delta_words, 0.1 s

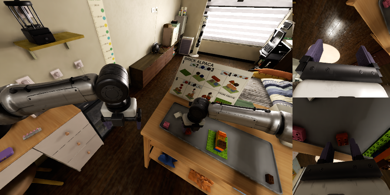R 237 521 292, 1 100 -1, 100 -1 1, 46. L -79 319 200, 0 100 0, 100 0 0, 94. Base. Camera 571, 0 69 72, 100 0 0

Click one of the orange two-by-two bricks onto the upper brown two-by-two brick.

R right 2 down 7 away 1 tipaway 0 L right 0
